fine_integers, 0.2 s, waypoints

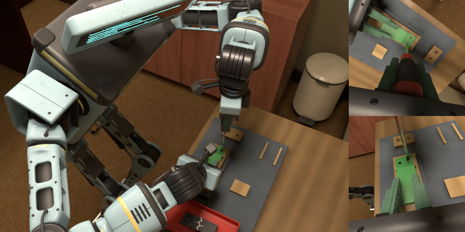R 465 -88 931, 2 79 -61, 100 -1 2, 20. L 475 -28 1051, 0 -1 -100, -33 94 -1, 29. Base. Camera 652 -632 1821, -31 56 -77, 88 48 0
46454,-8760,93081,-16822,-16757,-8452,1956,47524,-2763,105145,-5310,30945,-105,2875,0,0,0

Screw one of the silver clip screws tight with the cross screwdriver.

46509,-8753,92913,-16906,-16836,-8309,1957,47556,-2889,104740,9769,29845,-49,0,-1,-48,2
